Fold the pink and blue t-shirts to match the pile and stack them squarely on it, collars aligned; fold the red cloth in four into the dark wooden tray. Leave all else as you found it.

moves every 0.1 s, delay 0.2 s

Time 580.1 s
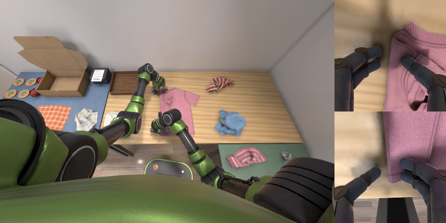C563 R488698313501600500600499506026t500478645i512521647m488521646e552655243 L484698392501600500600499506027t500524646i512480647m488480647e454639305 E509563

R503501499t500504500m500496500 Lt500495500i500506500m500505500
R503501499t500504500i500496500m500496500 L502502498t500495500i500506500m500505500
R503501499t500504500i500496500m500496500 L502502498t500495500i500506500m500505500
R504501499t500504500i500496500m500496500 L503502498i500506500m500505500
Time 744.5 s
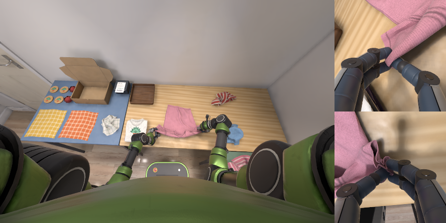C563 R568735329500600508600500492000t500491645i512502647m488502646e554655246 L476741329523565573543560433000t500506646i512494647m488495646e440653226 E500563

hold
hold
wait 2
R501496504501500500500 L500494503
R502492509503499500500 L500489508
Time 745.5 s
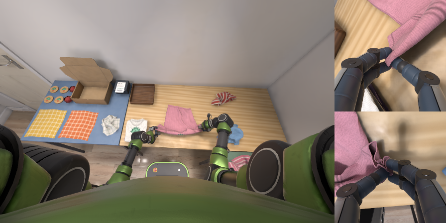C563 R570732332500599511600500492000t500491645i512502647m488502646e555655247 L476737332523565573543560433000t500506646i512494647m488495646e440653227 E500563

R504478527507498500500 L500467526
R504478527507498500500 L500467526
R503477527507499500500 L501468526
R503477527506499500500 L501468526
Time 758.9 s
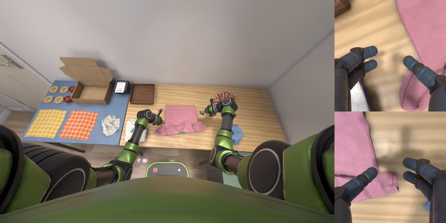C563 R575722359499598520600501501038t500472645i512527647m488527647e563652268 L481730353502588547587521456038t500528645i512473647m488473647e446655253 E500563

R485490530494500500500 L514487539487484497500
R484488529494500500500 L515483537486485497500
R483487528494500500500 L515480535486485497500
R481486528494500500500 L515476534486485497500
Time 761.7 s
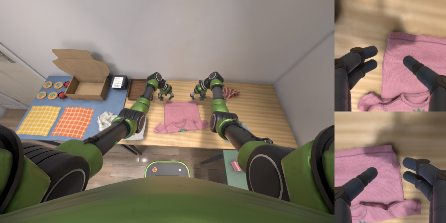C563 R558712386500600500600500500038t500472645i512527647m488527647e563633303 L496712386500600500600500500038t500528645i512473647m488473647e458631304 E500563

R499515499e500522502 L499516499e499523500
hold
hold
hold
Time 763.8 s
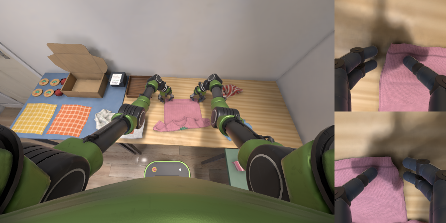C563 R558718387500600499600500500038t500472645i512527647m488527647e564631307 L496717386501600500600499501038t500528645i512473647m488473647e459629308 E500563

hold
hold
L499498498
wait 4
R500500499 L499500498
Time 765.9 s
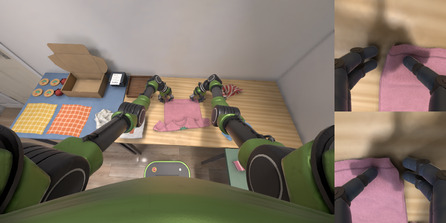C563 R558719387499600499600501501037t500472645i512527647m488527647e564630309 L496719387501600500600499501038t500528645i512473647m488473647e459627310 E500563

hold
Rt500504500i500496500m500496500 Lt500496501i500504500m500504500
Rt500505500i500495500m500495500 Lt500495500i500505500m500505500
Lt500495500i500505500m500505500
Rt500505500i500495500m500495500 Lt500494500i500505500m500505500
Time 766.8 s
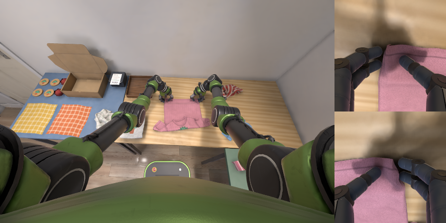C563 R558719387499600500600501500024t500478645i512519647m488519647e564630308 L496719387501600500600499501024t500522646i512480647m488480647e459627310 E500563

Rt500504500i500495500m500495500 Lt500495500i500505500m500505500
Rt500504500i500495500m500495500 Lt500495500i500505500m500505500
Rt500504500i500495500m500495500 Lt500499500i500505500m500505500
Rt500505500i500495500m500495500 Lt500501500i500505500m500505500
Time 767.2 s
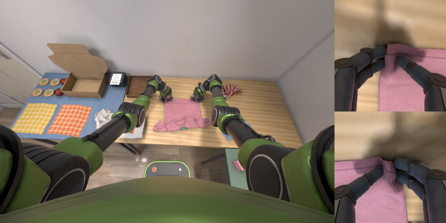C563 R558719387499600500600501501015t500481645i512514647m488514647e564630308 L496719387501600500600499501014t500517646i512486647m488486647e459627310 E500563

Rt500499500i500495500m500495500 L498501497i500505500m500505500
Rt500499500i500495500m500495500 Li500505500m500505500
Ri500495500m500495500 Li500505500m500505500
Ri500495500m500494500 L499502498i500506500m500506500
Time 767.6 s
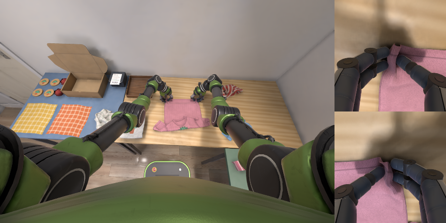C563 R558719387499600500600501501008t500483645i512508647m488509647e564630308 L496719387501600500600499501009t500518645i512491647m488491647e459627310 E500563

Ri500495500m500494500 Li500506500m500506500
Ri500499499m500498499 Lt500499500i500502499m500501499
Rt500512496i500491496m500491495 Lt500488495i500509495m500509495
Rt500523490i500484491m500483490 L499501497t500477490i500516491m500516491
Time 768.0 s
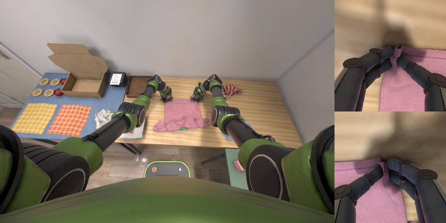C563 R558719387499600500600501500004t500482645i512503647m488503647e564630308 L496719387501600500600499501003t500518645i512497647m488497647e459627310 E500563

Rt500529484i500479487m500479487 Lt500471484i500521487m500521487
Ri500481489 L499501497t500474486i500519489m500519489
Rt500525486m500482489
L499501498
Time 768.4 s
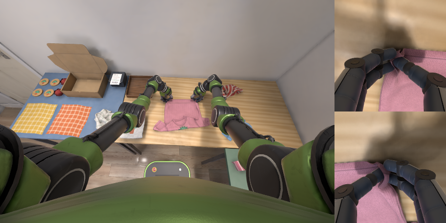C563 R558719387499600499600501501000t500487643i512499644m488499644e564630308 L496719387501600500600499501000t500513643i512500645m488501644e459627309 E500563

R500501499
R500501499
hold
hold
L498502498
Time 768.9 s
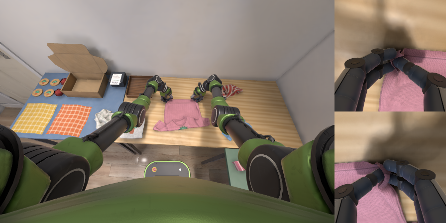C563 R558719387500600499600500501000t500488643i512499644m488499644e564630308 L496719387501600500600499501000t500513643i512501645m488501644e459627310 E500563

hold
hold
hold
L499501498
hold
hold
L498502498
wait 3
R501497498 L498498497
R501492497501500499500 L498493496
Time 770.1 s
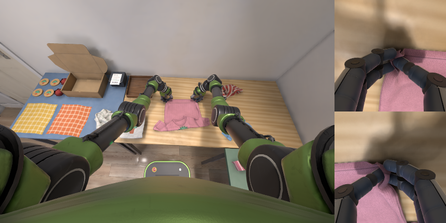C563 R558719387499600499600501501000t500488643i512499644m488499644e564630309 L496719387501600500600499501000t500513643i512501645m488501644e459627310 E500563

R501485496 L498485494
R500478493 L498478493500500501500
R500474492 L498474491
R501474490 L498474490
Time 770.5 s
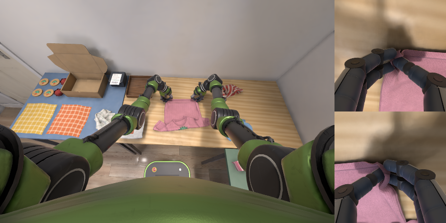C563 R558717386500600500600500501000t500488643i512499644m488499644e564632305 L496717386501600500600499501000t500513643i512501645m488501644e459629307 E500563

R501474490 L498475489
R501475490 L498476489
R501476489 L498476488
R501476487 L498476487
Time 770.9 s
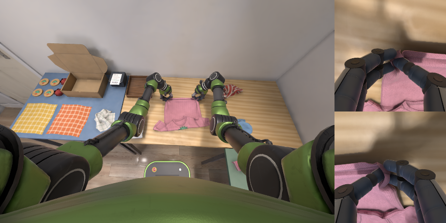C563 R559709384500600501600500501000t500488643i512499644m488499644e563637300 L495709383500600500600500501000t500513643i512501645m488501644e458635301 E500563

R500477485 L498476485
R500477484 L498477484
R500478482 L498477483
R500478482 L498479482
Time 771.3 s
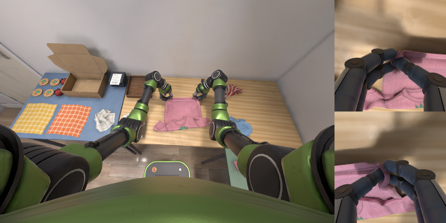C563 R559701380500600501600500501000t500488643i512499644m488499644e562640295 L495701379500600500600500501000t500513643i512501645m488501644e456639295 E500563

R500482483 L498482484
R500485487500499499500 L499486486
R500491491 L499491492
L499495495
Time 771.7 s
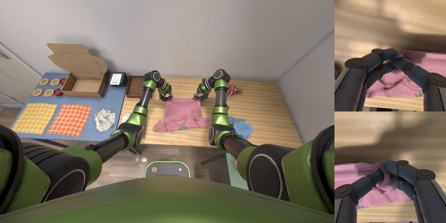C563 R559695375500600501600500501000t500488643i512499644m488499644e562643290 L495695374500600500600500501000t500513643i512501645m488501644e455642290 E500563

hold
hold
hold
hold
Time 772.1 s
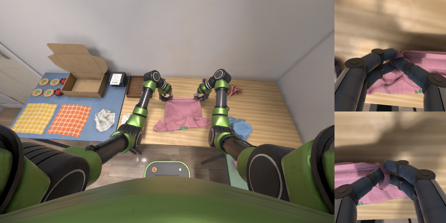C563 R559693374501600501600499502000t500488643i512499644m488499644e562644288 L495693373500600500600500501000t500513643i512501645m488501644e455643289 E500563

hold
R499495496501501500500 L499496496501500500500
R498490492502501500500 L499491492502500500500
R496484486504500500500 L499484487503500500500
R494479482506500500500 L499479482504500500500
R493475479507500500500 L499476479505500500500
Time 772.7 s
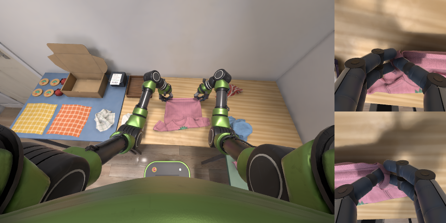C563 R559692373501600501600499501000t500488643i512499644m488499644e561645287 L495692372500600501600500501000t500513643i512501645m488501644e455644288 E500563

R492474479507500501500 L499474479505500500500
R492474478507500501500 L499474479505500501500
R492474479507500501500 L499474479505501501500
R492474479507500500500 L499474479505501500500
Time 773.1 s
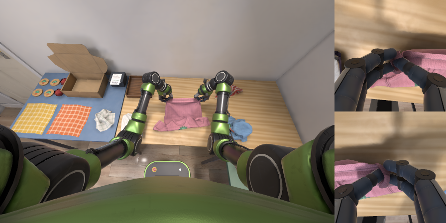C563 R557685367501600508600499501000t500488643i512499644m488499644e560648280 L495685367500600506600500501000t500513643i512501645m488501644e454647281 E500563

R492475479507500500500 L499475479504500500500
R492478481506500500500 L499478482504500500500
R494482485505500500500 L499483485
R496489491 L499489491
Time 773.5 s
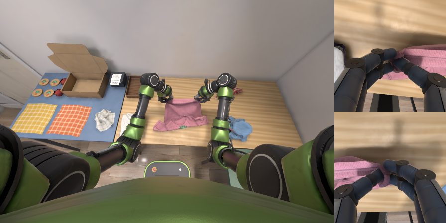C563 R555677361500599516600500501000t500488643i512499644m488499644e559651272 L495677361500599511600500501000t500513643i512501645m488501644e453649275 E500563

R498495495 L499494495501500500500
R499498498
L500499499500500500500
hold
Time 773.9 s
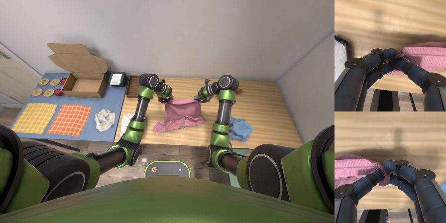C563 R553673358500598521600500501000t500488643i512499644m488499644e558652268 L494673357500599514600500501000t500512643i512501645m488501645e453650273 E500563

hold
hold
R500496499e500497501 L499496499e500497501
R500490499e500490501 L499490499e500490501
R500481499e500482501 L499481499e500482501
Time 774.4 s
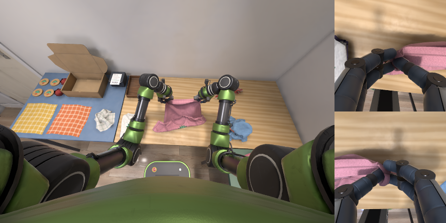C563 R553673358500598521600500501000t500488643i512499644m488499644e558652268 L495673357500599514600500501000t500512643i512501645m488501645e453650273 E500563

R499473499e500475502 L499473499e500475501
R499466499e501472503 L500466499e501471503
R499466499e500471503 L500466499e501471502
R500467499e501471503 L500467499e501471502
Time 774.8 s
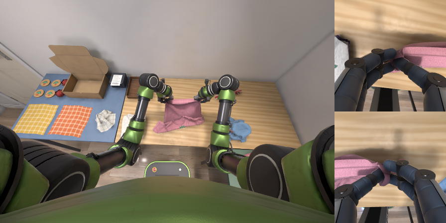C563 R553672358500598520600500501000t500488643i512499644m488499644e558652268 L494672357500599514600500501000t500512643i512501645m488501645e453650273 E500563

R500470499e500472501 L499470499e500472501
R500471499e500472501 L499471499e500472501
R499472499e500472500 L499473499e500472500
R499472499e500472500 L500472499e500472500
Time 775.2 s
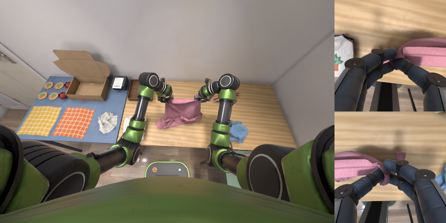C563 R553671358500598521600500501000t500488643i512499644m488499644e558652269 L495671357500599514600500501000t500512643i512501645m488501645e453650274 E500563

R499472499e500472500 L500473498e500472500
R500472498e500472501 L500472498e500472501
R500472499e500472500 L499473499e500472500
R500476499e500472499 L499476499e499472499
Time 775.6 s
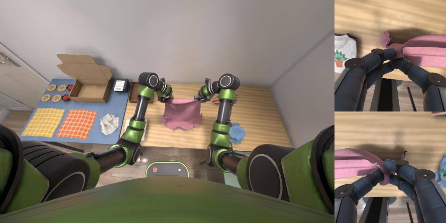C563 R553671358500598521600500501000t500488643i512499644m488499644e558652269 L495671357500599514600500501000t500512643i512501645m488501645e453650274 E500563

R499483499e500478498 L499483499e499478499
hold
hold
hold
